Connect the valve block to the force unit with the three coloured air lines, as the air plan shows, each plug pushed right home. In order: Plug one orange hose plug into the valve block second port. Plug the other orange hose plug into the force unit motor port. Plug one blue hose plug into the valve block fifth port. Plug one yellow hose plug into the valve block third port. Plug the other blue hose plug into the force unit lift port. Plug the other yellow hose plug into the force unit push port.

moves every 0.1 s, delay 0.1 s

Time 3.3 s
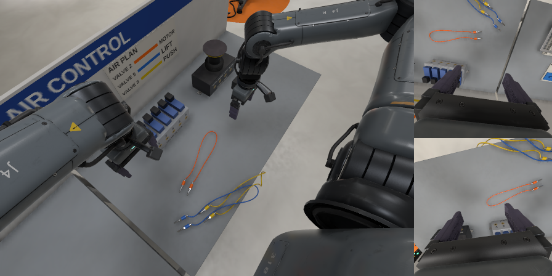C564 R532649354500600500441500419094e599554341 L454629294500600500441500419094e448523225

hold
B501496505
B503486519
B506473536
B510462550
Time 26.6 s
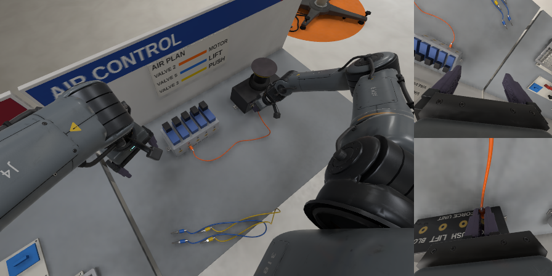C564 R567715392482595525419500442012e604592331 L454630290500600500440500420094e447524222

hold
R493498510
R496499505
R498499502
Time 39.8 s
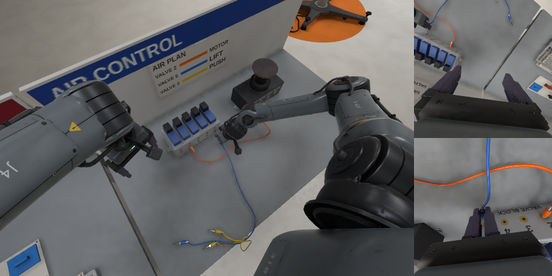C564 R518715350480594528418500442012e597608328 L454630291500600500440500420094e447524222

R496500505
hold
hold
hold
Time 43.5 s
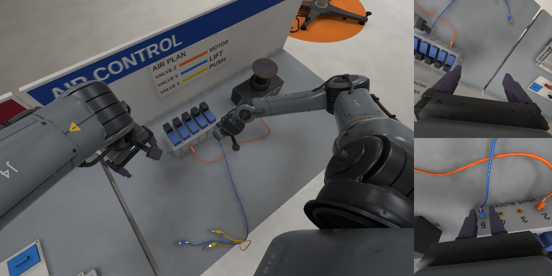C564 R515709350479594528420500440028e597606329 L454630291500600500440500420094e447524221

R500495442500488500500
R498500437500487500500
R497501435499487500500
R498501435499486500500e501511493
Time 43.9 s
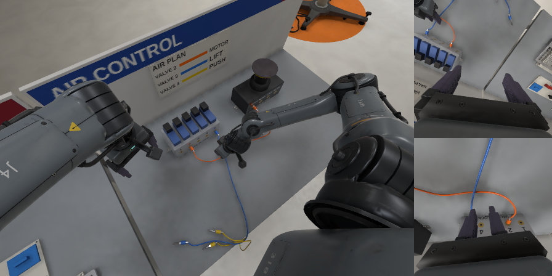C564 R515706326475594524431500428028e601605327 L454630291500600500440500420094e447524221

R498501435500486500500e500514491
R498500435500486500500e499518488
R498501434500486500500e498522486
R498501435500486500500e495525485
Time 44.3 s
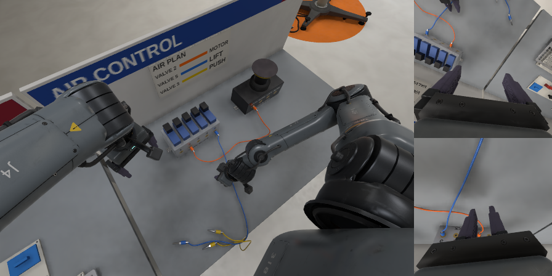C564 R514707297471594518448500415028e601612323 L454630291500600500440500420094e447524222

R498501435500486501500e490527485
R497501436500487501500e481530484
R498502439500487500500e472532484
R498504444500488500500
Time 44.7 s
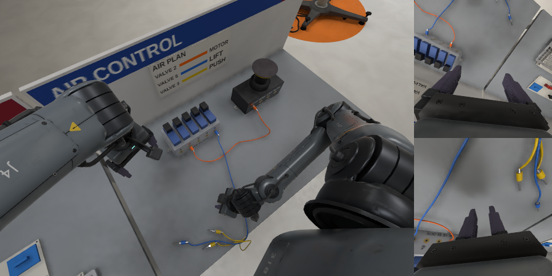C564 R513707268468594511467500406028e596624316 L454630291500600500440500420094e447524222

R499508455501491500500
R499510466501494500500
R499509480
R500507491500499500500
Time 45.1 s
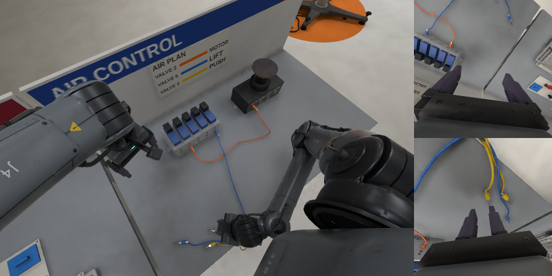C564 R512710247467594507481500402028e582637308 L454630291500600500440500420094e447524222

R501504497
hold
hold
hold
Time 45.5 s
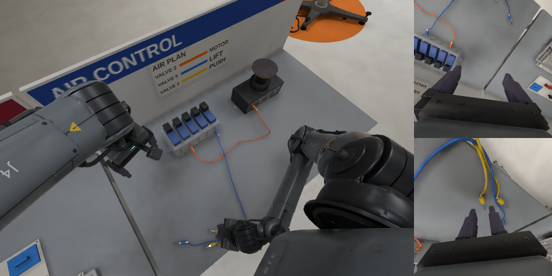C564 R513712244467594506482500402028e581638306 L454630291500600500440500420094e447524222

R500504500
R500509500500499500500
R499515500500497500500
R499519501500497500500
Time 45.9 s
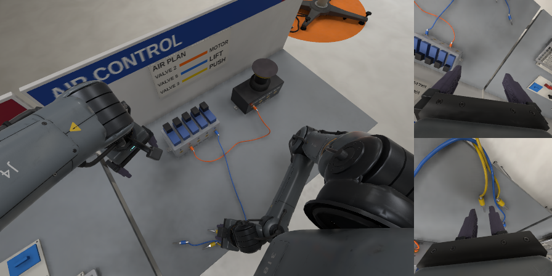C564 R512716244466594506484500401028e583638306 L454630291500600500440500420094e447524222

R500518500499498500500
R501516500
R501511500
R500506500
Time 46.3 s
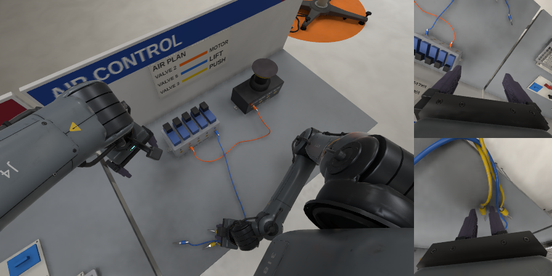C564 R512723244466594505485500401028e585639304 L454630291500600500440500420094e447524222

R500503500
hold
hold
R500500500500499500471
hold
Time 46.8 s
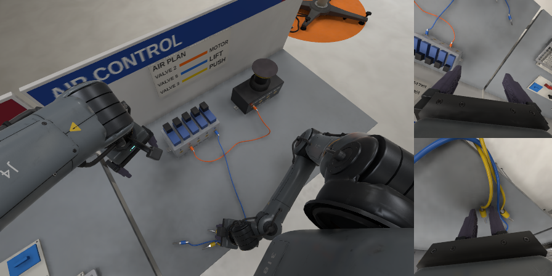C564 R512724244466594504486499401028e585639304 L454630291500600500440500420094e447524222

hold
hold
hold
hold
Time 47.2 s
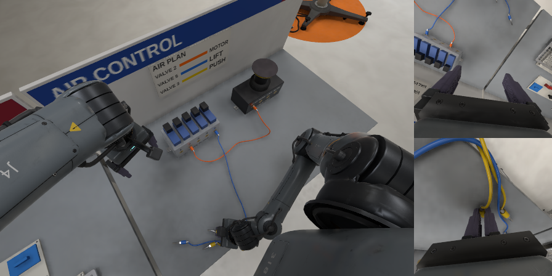C564 R512724244466594504486499401012e585639304 L454630291500600500440500420094e447524222

hold
hold
hold
R500495500
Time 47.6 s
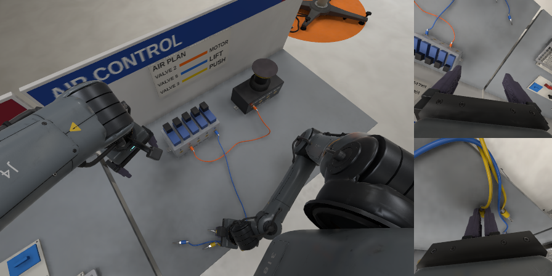C564 R512724245466594504486500401012e585639304 L454630291500600500440500420094e447524222

R500489501500501500500
R499481508500503500500e499494509
R498475517501505500500
R496473531500509499500
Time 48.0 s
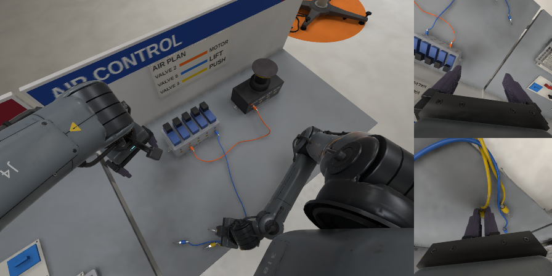C564 R512719246466594505484499401012e585637306 L454630291500600500440500420094e447524222

R495476542500512499500
R495483550500514500500
R493490553500515500500
R494494555500516499500
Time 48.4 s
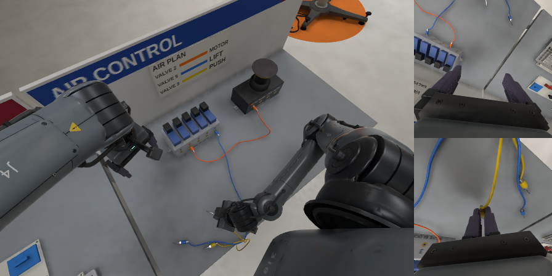C564 R510709263468594511468500405012e593629312 L454630291500600500440500420094e447524222

R494496556499516499500
R494497558499516499500e513501489
R494498562500518499500e503506490
R494498564500518499500
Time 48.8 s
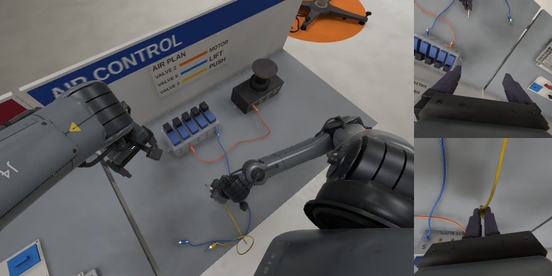C564 R508707287473595517446499416012e602627308 L454630291500600500440500420094e447524222

R495501561500518499500
R494505556500516499500
R492509550500513499500
R491512542500510500500
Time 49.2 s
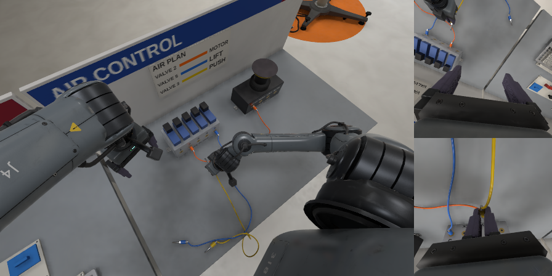C564 R505708317480595523424500435012e597633305 L454630291500600500440500420094e447524222

R490513533500507500500
R490510524
R491507516501501500500
R493504511
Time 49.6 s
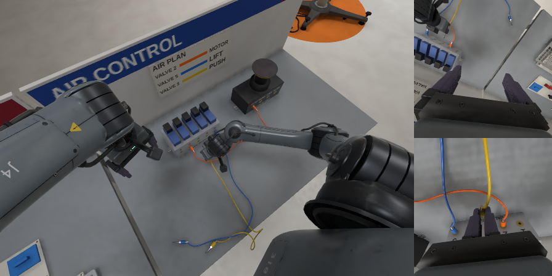C564 R501713329482595524419500442012e592635306 L454630291500600500440500420094e447524222

R494501508
R495500505
R498500503
hold
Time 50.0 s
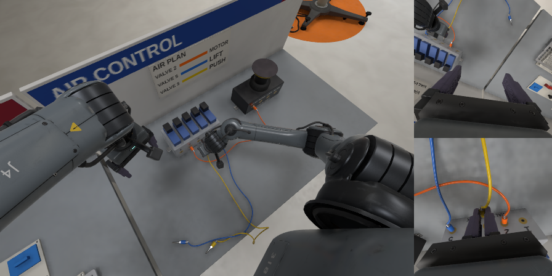C564 R499714333482595525419500442012e589636307 L454630291500600500440500420094e447524222

hold
hold
hold
hold
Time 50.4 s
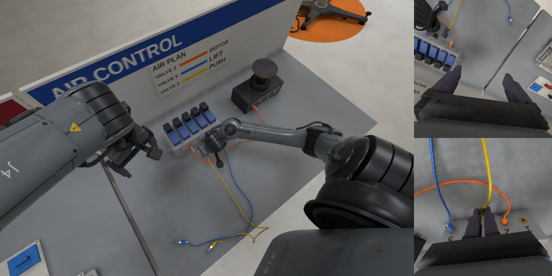C564 R499714334482595525419500442012e589636307 L454630291500600500440500420094e447524222

hold
R499500500
R497500503501500502500
R496501505503501503500
R497501506
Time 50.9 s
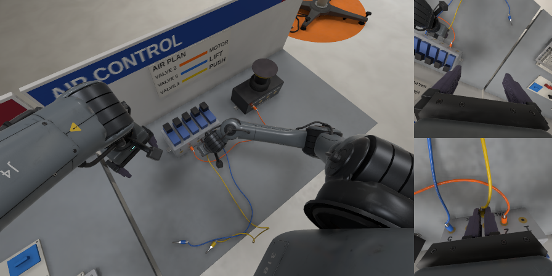C564 R498714334481595526418500442012e589635307 L454630291500600500440500420094e447524222

R496500505
R496499506
R497499505
R498500502
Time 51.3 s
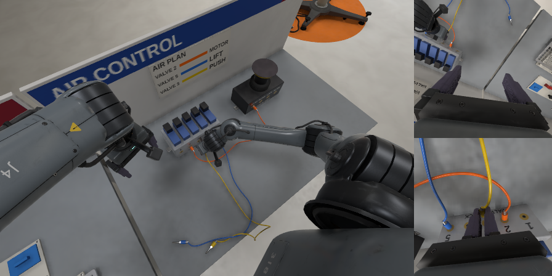C564 R497714337480594528418500443012e589635308 L454630291500600500440500420094e447524222

R499500501e499498504
hold
hold
hold
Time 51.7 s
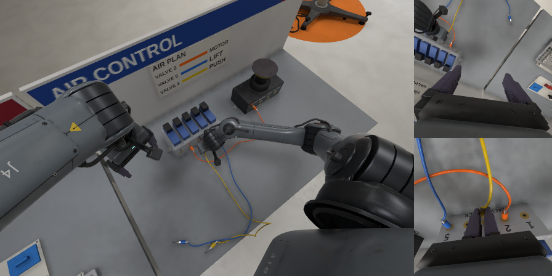C564 R496714337480594528418500443012e588635309 L454630291500600500440500420094e447524222

hold
R498500503
R496499506
R494498508
R493498510
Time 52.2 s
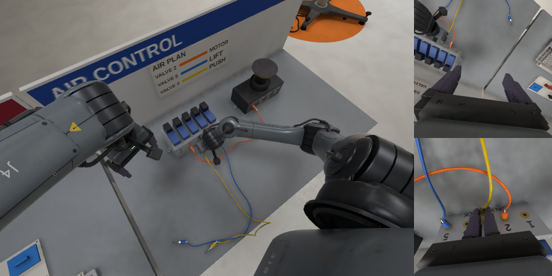C564 R496714338480594528418500443012e587635309 L454630291500600500440500420094e447524222

R491498512
R491497512501500501500
R490496514
R489496516
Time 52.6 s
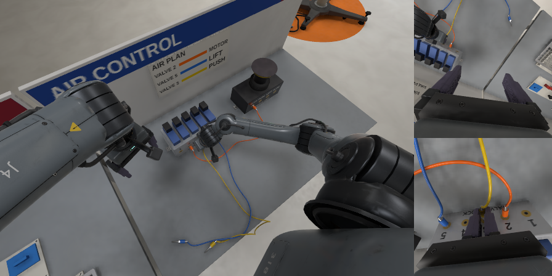C564 R494714340481595526418500442012e584635309 L454630290500600500440500420094e447524222

R489495515
R491496512
R495497507
R498498503
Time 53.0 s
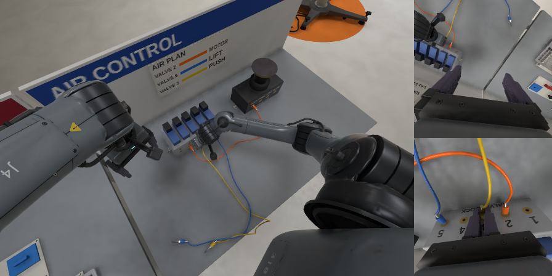C564 R493714342482595526419500442012e582636310 L454630291500600500440500420094e447524222

R500499500
R501499498
hold
hold
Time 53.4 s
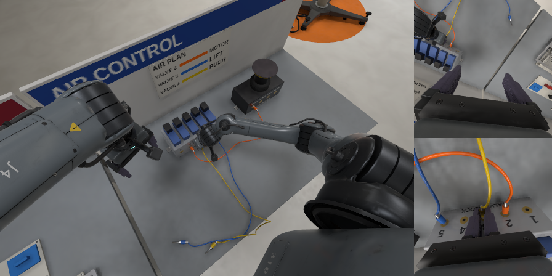C564 R493714342480594528418500443012e584635309 L454630291500600500440500420094e447524222

R501500498500500500516
hold
hold
hold
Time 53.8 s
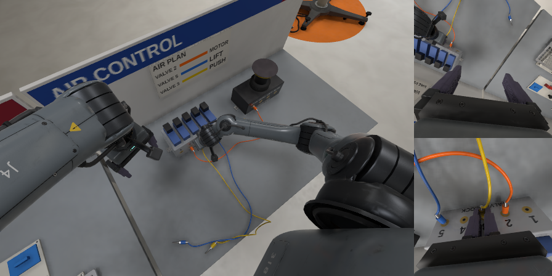C564 R493714342480594529418500443018e585635309 L454630291500600500440500420094e447524222

hold
hold
hold
hold
R501496498
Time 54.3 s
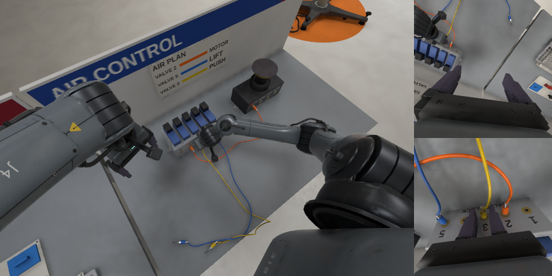C564 R493714341480594528418500443028e585635309 L454630291500600500440500420094e447524222

R502491496
R502486489500498500500
R502483479500495500500
R499485466500491500500
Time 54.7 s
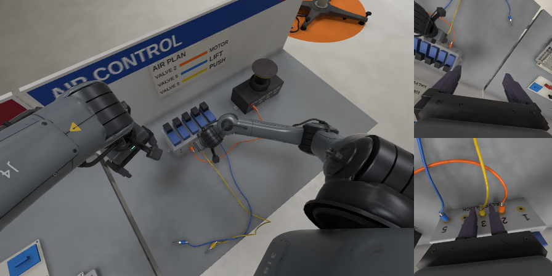C564 R494708336478594528420500439028e587635308 L454630291500600500440500420094e447524222

R495490455500487500500
R491495446500483500500e502501497
R489499440500481500500e499502498
R488501439500480500500e497503497
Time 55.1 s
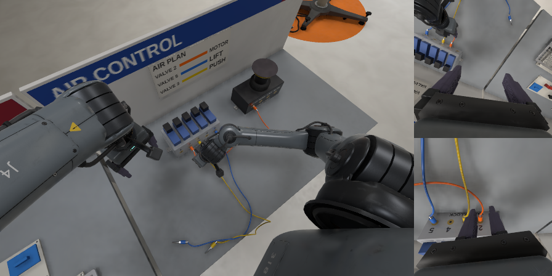C564 R491705313473594522437500422028e589636307 L454630291500600500440500420094e447524222

R488502437500479500500e494505496
R488502437500480500500e491506497
R488501437500480501500e487507497
R488501437500480501500e484507497
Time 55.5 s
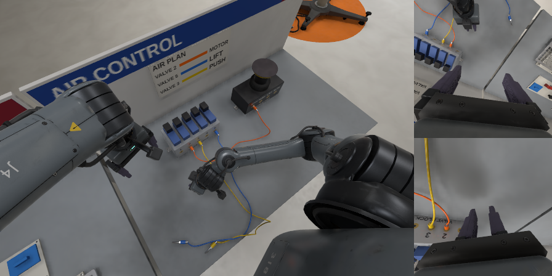C564 R486706289468594514461500408028e586637305 L454630291500600500440500420094e447524222

R489501437500480500500e479508496
R489501438500480500500e476509494
R489501438499480501500e473511492
R490503440499481500500e471511491
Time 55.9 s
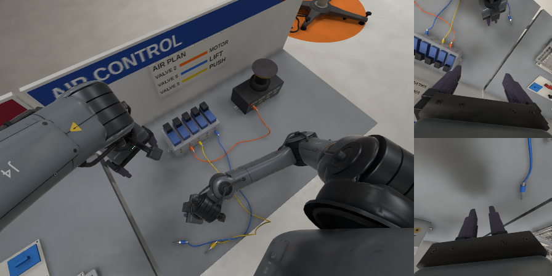C564 R480707257464593502495500400028e574642303 L454630291500600500440500420094e447525222

R490505445500483500500e470510489
R492508456500487500500
R495510468499491500500
R498509481
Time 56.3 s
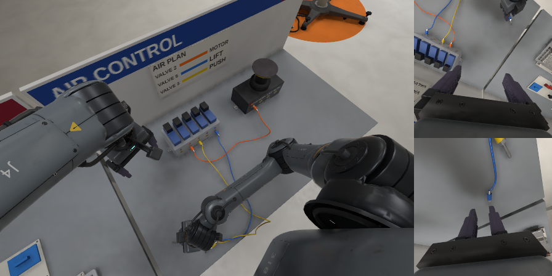C564 R477709239464593495514500401028e565645299 L454630291500600500440500420094e447524222

R499507491500499501500
R499504497
hold
hold
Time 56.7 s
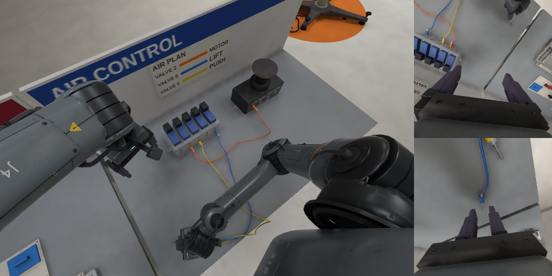C564 R476712235464593494516500401028e560646299 L454630291500600500440500420094e447524222

hold
R500504500500502499500
R500509500500504499500
R500515500500507499500
R501520501500508498500
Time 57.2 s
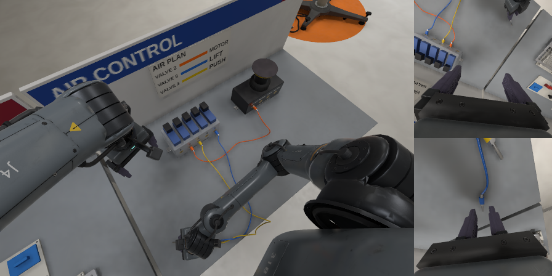C564 R476714235465593495513500401028e560646298 L454630291500600500440500420094e447524222

R501521500499507498500
R501518499500504499500
R500512500
R499506500
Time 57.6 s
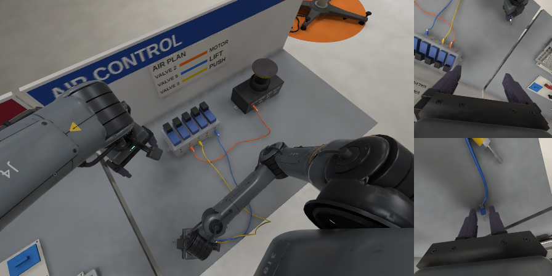C564 R476723235467594499503500400028e558647296 L454630291500600500440500420094e447524222

R500503500
hold
hold
R500500500500501500472
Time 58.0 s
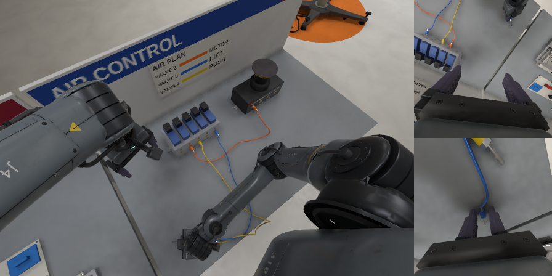C564 R476724235466594499503500400028e557647296 L454630291500600500440500420094e447524222

hold
hold
hold
hold
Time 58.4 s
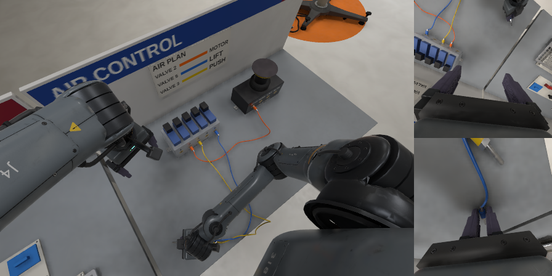C564 R476724235466594499502500400013e557647295 L454630291500600500440500420094e447524222

hold
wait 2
R500495501
R501489502
R502482507
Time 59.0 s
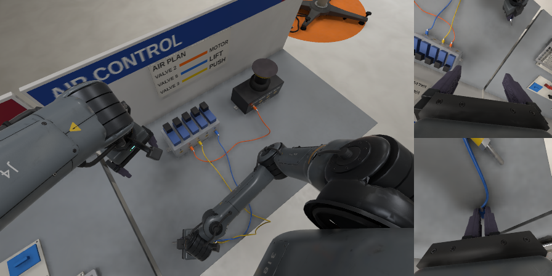C564 R476723235466594499503500400012e558647296 L454630291500600500440500420094e447524222

R504476515500502500500
R508474528500504500500e525494511
R513475539500505500500e533492512
R517481549500506500500e539490512
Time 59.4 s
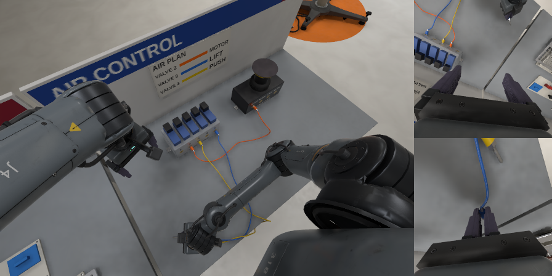C564 R479712244466594500499500400012e569645300 L454630291500600500440500420094e447524222

R521488554500507500500e541487512
R524492557500508500500e538482515
R525495558500508500500e534477519
R525497558500508500500e530473521
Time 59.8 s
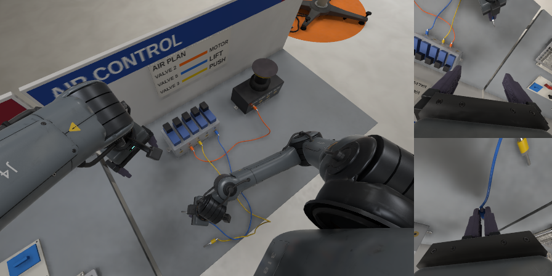C564 R487707265466594503489499401012e583639304 L454630291500600500440500420094e447524221

R526498557500508500500
R529498555500508500500
R532498553501508499500
R536499551501509499500
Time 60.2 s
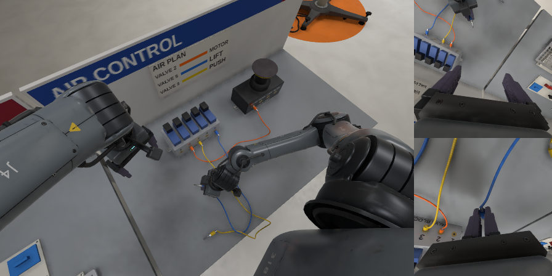C564 R499706290467594507477499403012e596626314 L454630291500600500440500420094e447524221

R539499548500509500500
R543500546500509500500
R545500544500509500500
R545500543500509500500
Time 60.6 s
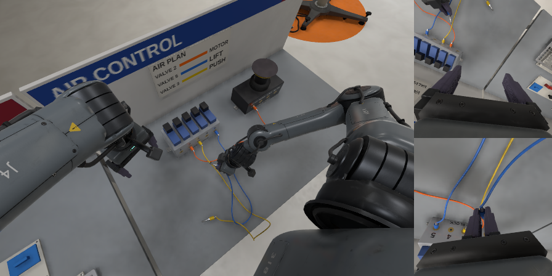C564 R517706312469594512464500407012e607607322 L454630291500600500440500420094e447524222

R545500544500509500500
R545500544501509500500
R546500544501509500500
R546500543500509500500
